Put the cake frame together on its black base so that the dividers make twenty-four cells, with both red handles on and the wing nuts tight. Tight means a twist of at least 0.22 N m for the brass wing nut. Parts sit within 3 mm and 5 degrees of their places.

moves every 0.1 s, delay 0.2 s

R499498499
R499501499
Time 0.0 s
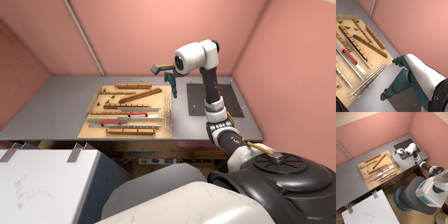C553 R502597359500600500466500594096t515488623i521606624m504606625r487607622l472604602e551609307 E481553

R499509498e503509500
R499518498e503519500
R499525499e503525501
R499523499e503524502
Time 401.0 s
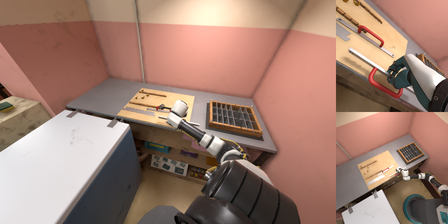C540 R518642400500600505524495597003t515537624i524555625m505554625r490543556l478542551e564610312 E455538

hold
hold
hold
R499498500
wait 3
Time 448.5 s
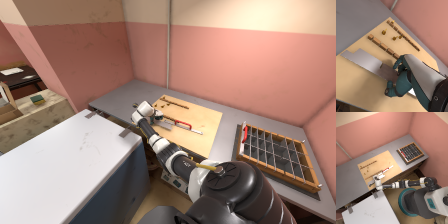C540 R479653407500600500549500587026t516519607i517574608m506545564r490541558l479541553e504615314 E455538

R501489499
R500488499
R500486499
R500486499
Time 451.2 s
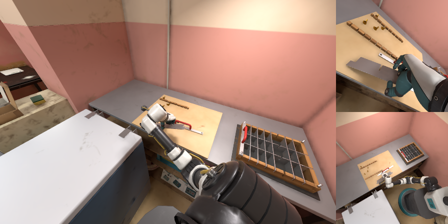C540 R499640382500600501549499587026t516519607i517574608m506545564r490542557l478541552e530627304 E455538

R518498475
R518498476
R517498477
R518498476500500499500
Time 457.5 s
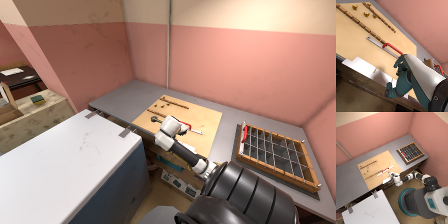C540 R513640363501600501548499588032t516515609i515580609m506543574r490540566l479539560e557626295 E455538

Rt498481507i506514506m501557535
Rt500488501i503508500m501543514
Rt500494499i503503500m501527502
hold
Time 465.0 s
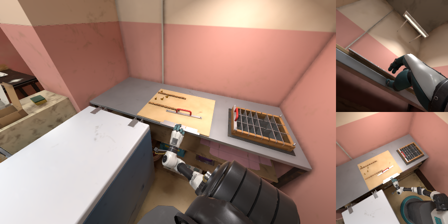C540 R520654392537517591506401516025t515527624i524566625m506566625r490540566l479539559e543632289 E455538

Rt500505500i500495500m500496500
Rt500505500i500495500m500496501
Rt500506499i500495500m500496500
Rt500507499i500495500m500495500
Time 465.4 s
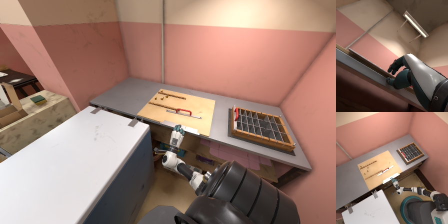C540 R520654392537517591506402516014t515533625i524560625m506561625r490540566l479539559e543632289 E455538

Rt500507499i500495500m500495500
Ri500499500m500495500
Rt500506500m500495500
Rt500505498i499496498m500498498r500500499
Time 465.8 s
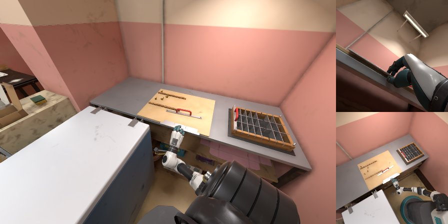C539 R520654392537517591506402516003t515537625i524555626m506556625r490540566l479539559e543632289 E455538

Rt501509496i499493497m500497497r500500497l500500498
Rt501509496i499494498l501500497
Rt501510497m499496499r500500497
Rm499496499r500500497l501501497
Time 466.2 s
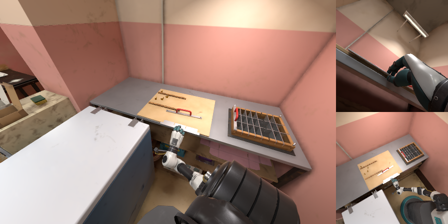C539 R520654392537517591506402516000t515539625i524554625m507554625r490540565l478539559e543632289 E455538

Rr500500497
hold
Rt501509497i498494498m500496498r500500497l500500498
R500496500499500501500
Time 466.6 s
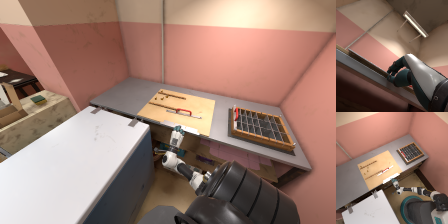C539 R520654392537517591506402516000t515539624i524554625m506554625r490540561l479540555e543632289 E455538

R500490500496500502500
R500484499493500503500r500501498l500501498
R499481498492500503500
R499479498490500504500
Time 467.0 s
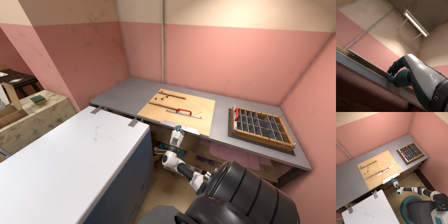C540 R520653392536520591508402519000t515539624i524553625m506553625r490540558l479540553e545632288 E455538

R499476499487500505500r499501499l500501499
R499475500484500506500
R499476500482500507500
R500477501482500507500i499496499r500502499
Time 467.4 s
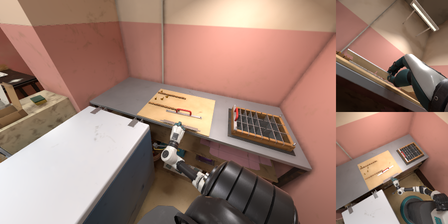C540 R520646392535536587514407533000t515539624i523553625m506554625r490541557l478541551e551632285 E455538

R500477501482500507500
R501478501482500507500
R500478502482500508500
R500478502482501507500
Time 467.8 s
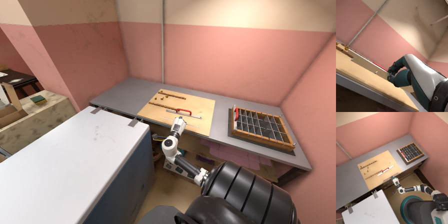C540 R520638392529560574522420556000t515539624i524553626m506554625r490543556l478542551e557629286 E455538

R500478502482501507500
R500478502482500507500
R500479502481500507500
R500479502481500507500
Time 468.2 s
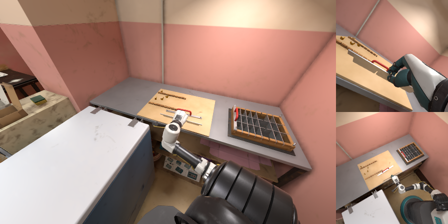C540 R520630392522580556530440574000t515539624i523553626m506554625r490543556l478542551e560625294 E455538

R500479502481500507500
R500478502481500508500
R500479502482500508500
R501479502482500507500
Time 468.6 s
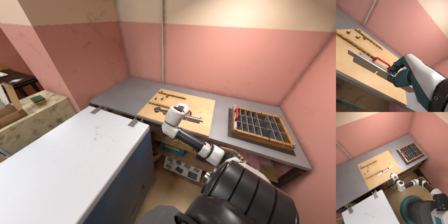C540 R520623393513594533534465587000t515539624i523553626m506554625r490543556l478542551e565613308 E455538

R501480502481500507500
R500483501485500506500
R498490500492500504500
hold
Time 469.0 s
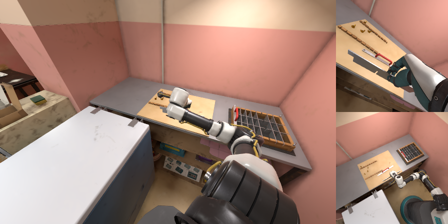C540 R520616393503600508536492593000t515539624i523553626m506554625r490543556l478542551e574591320 E455538

hold
R499499499
hold
hold
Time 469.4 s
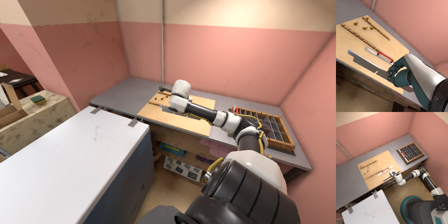C540 R520613392500600501537500593000t515539624i523553626m506554625r490543556l478542551e576584323 E455538

B500500499
B502497492
B507491480
B511484465
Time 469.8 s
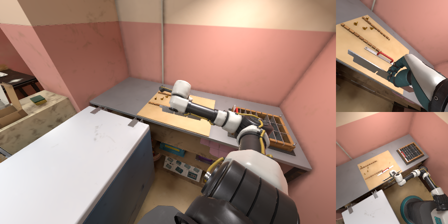C540 R520614392500600501537500593000t515539624i523553626m506554625r490543556l478542551e577582323 E455538

B515478451
R500500502499500500500 B518473440
B520469432
B521467427
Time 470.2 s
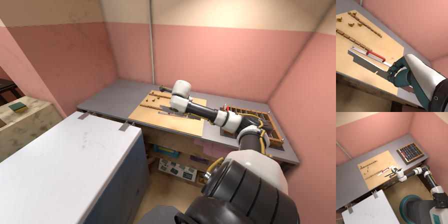C539 R521614393500600501537499593000t515539624i523553626m506554625r490543556l478542551e578582324 E455538

B522466425
B521467427
B519469433
B517473441
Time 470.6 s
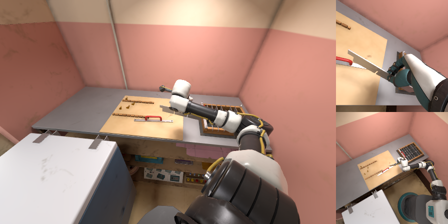C540 R520614393500600500537500593000t515539624i523553626m506554625r490543556l478542551e577582323 E455538

B515479451
B511485465
B506491479
R498497498
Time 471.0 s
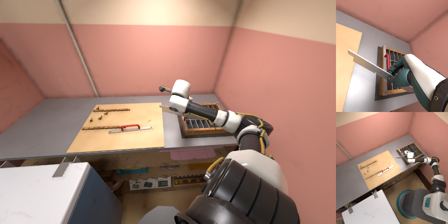C540 R520614392499600500537500593000t515540624i523553626m506554625r490543556l478542551e576582322 E455538

Rt500508497i499495498
hold
hold
hold
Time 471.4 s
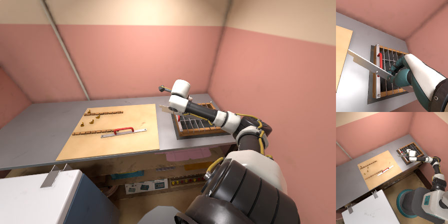C540 R520613392499600500536500593000t515540624i523553626m506554625r490543556l478542551e576583322 E455538

hold
hold
hold
R509498505501508500500
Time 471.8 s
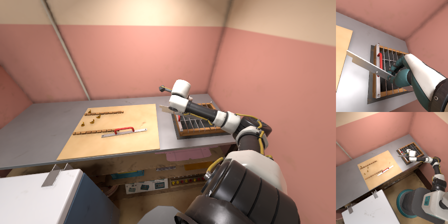C540 R520614392500600500537500593000t514539624i523553626m506554625r490543556l478542551e576583323 E455538

R520498511501515500500
R526499515501519500500
R527498515502519499500
R526499514502519499500
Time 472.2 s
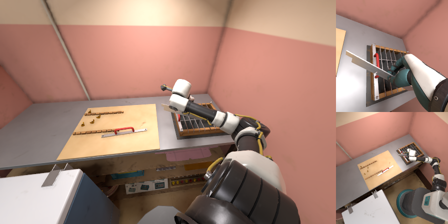C540 R524614395499600501546500589000t514539624i523553626m506554625r490543556l478542551e575584323 E455538

R527498514502519499500
R527498514502519499500
R527498514502519498500
R526499513501519498500
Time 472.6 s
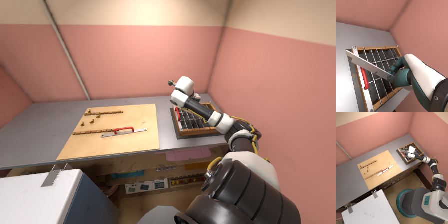C540 R535614401500600503568498573000t514539624i523553626m506554625r490543556l478542551e570590323 E455538

R526499513501519499500
R526498514502519499500
R526498514502519498500
R526498514502519498500
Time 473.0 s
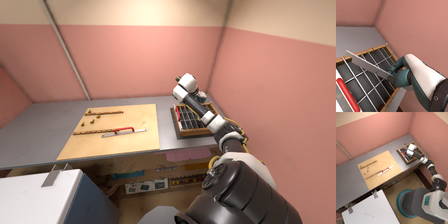C540 R547614408503600504585496552000t514539624i523553626m506554625r490543556l478542551e562595326 E455538

R526500513501519498500
R525506512501518498500
R521514511501515498500
R513521506501509498500
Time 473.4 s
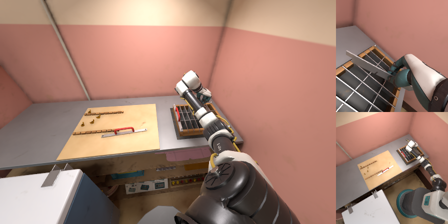C540 R558614414506600504596493527000t514539624i523553626m506554625r490543556l478542551e550595331 E455538

R505524501501504499500t502508498i500496499m499495498
R501525499
R500524498
R500515498
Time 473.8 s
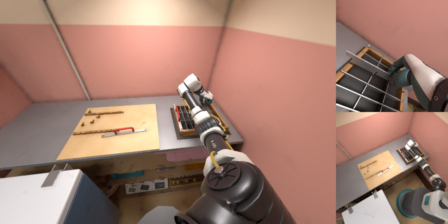C540 R564623417508600504599491513000t515539624i524553626m506554625r490543556l478542551e543594333 E455538

hold
R500498498
hold
hold
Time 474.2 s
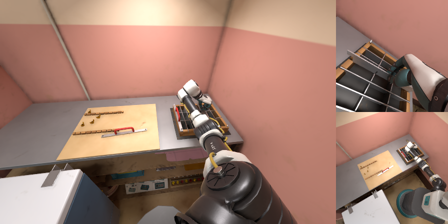C540 R564630418508600504599491513000t515539625i525553626m506553625r490543556l478542551e542596332 E455538

hold
R501497498
R501496497
R501496497
hold
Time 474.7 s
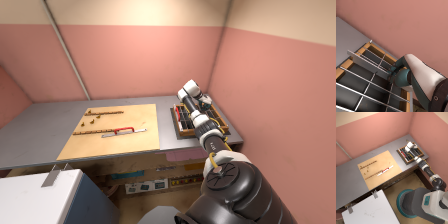C540 R564630418508600504599491513000t515539625i525553626m506553625r490543556l478542551e543597332 E455538

hold
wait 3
R503500498500501500500
R505502498
R505504498500501501500
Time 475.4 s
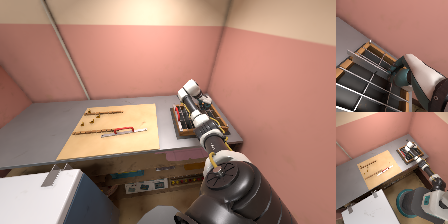C540 R564630417508600504599491513000t515539625i525553626m506553625r490543556l478542551e543597332 E455538

R504504498
R502503497500501500500
hold
hold
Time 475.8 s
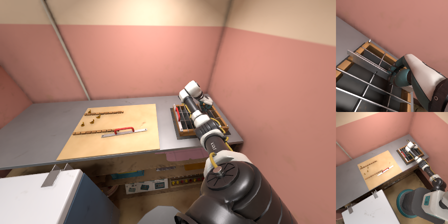C540 R566632417507600504599492511000t515539625i525553626m506553625r490543556l478542551e544596332 E455538

hold
R500497498
hold
hold
R500498498
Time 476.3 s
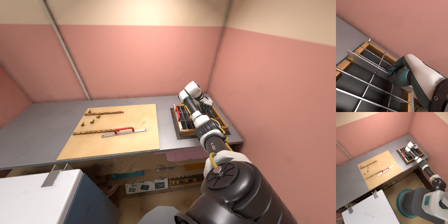C540 R566632417508600504599492511000t515539625i525553626m506553625r490543556l478542551e543597331 E455538

R500499498500499500500
R500501498
R500503498i498495498
R500505498
R500506498
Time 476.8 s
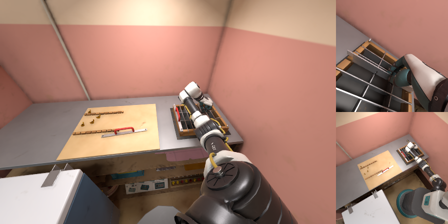C540 R566633417508600504599492512000t515539625i525553626m506553625r490543556l478542551e543597331 E455538

R500504498
hold
hold
hold
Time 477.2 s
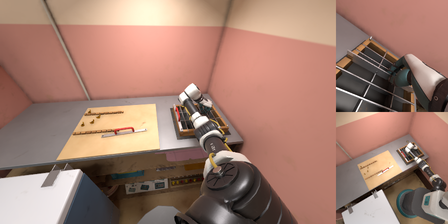C540 R566636417508600504599492512000t515539625i524552626m506553625r490543556l478542551e543598331 E455538

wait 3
R500500498
R500502498500501501500t500508497
R499503498
R500503498
R500503497
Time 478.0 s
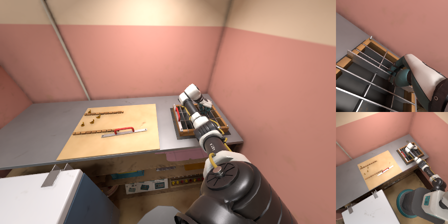C540 R566637418507600504599492511000t515539625i524552626m506553625r490543556l478542551e542598331 E455538

R500503497
R500503498
R500503498
R500505498
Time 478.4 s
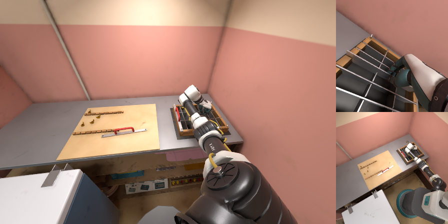C540 R566639417507600503599493511000t514539624i524552626m506553625r490543556l478542551e542598331 E455538

R500507498
R500508498
R500507497500500500500
R499504497
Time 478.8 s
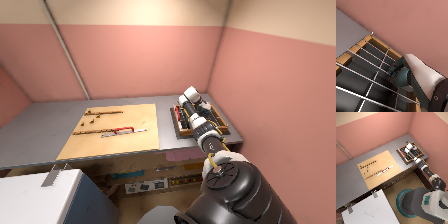C540 R566642418507600503599493511000t514539624i524552626m506553625r490543556l478542551e541598331 E455538

hold
hold
hold
hold
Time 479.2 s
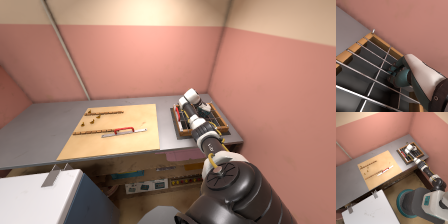C540 R566645418507600503599493511000t514539624i524552626m506553625r490543556l478542551e540599331 E455538

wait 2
Rt500504499i499498499m500498499
Rt500499500i500499500m500499500
Rt500498500i500502500m500502500
Rt500496500i500504500m500504500
Rt500494500i501509500m500507500r500499502l500499501
Rt501496500i500507500r500498506l501497503
Rr500499504l501498505
Rr500497504
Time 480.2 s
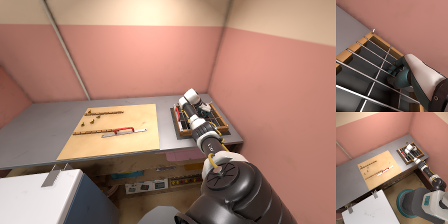C540 R566645417507600503599493511008t514534624i524557626m506557625r490543556l478542551e540599331 E455538

R501493498r500498504l500500502
R501486498m501500500l500500503
R500475498
R500462498r500500502
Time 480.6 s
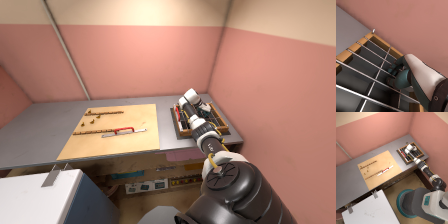C540 R566645417507600503599493511014t515532624i524561626m506561625r490539562l479539556e540599331 E455538

R500452498r500501501l500500502
R500447498r500501501
R500458498r500501501
R500477498
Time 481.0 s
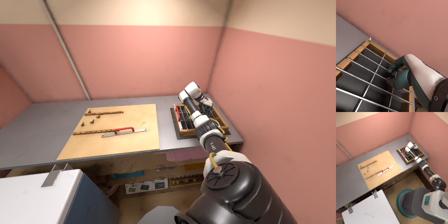C540 R566631417507600503599493511014t515532624i524561626m507561625r490539565l478539558e543596332 E455538

hold
hold
hold
hold
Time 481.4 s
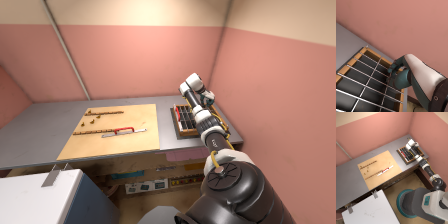C540 R566621418507600503599493511014t515532624i524561626m507561625r490540566l478539560e544593334 E455538

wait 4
B499499504
B495495516
B489489532
R502499498 B484484548
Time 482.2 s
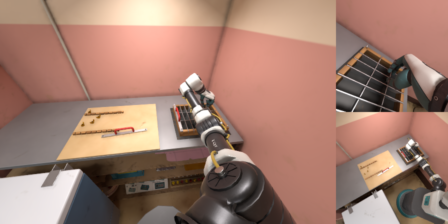C540 R566621417507600503599493511014t515532624i524561626m507561625r490540566l478539560e544593334 E455538

B480480560
B478478566
B477477568
B479478566
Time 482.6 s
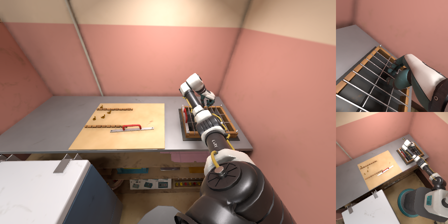C540 R567621418507600503599493511014t515532624i524561626m507561625r490540566l478539560e545593334 E455538

B482481558
B485484547
R498498498 B490490531
B495496515
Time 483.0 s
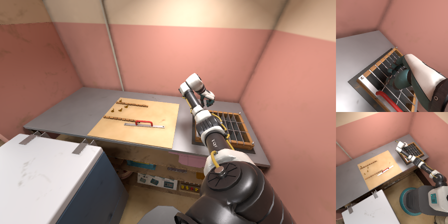C540 R566621418507600503599493511014t515532624i524561626m507561625r490540566l478539560e543593334 E455538

hold
hold
hold
hold
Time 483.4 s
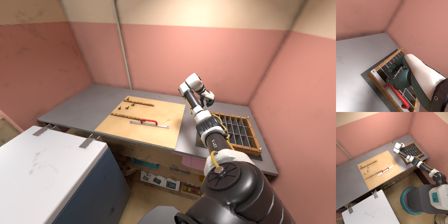C540 R565621417507600503599493511014t515532624i524561626m507561625r490540566l478539560e544593333 E455538

hold
hold
hold
hold
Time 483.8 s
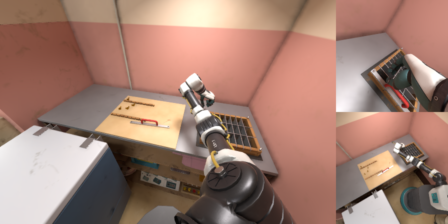C540 R566621417507600503599493511014t515532624i524561626m507561625r490540566l478539560e544593333 E455538

R480498494500492500500t500496500i500505500m500505500
R461498491500485501500
R450498489499481501500
R450497490499481501500i500501500
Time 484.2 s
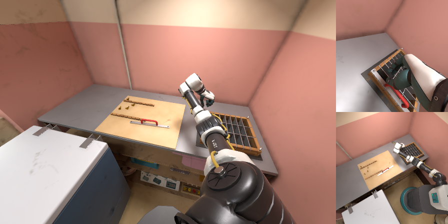C540 R563621417507600504599493514016t515531624i524562626m507562625r490540566l478539560e545594333 E455538

R450498490499480501500t500499500
R450498490499480501500
R451498490499481501500
R450499490499481501500
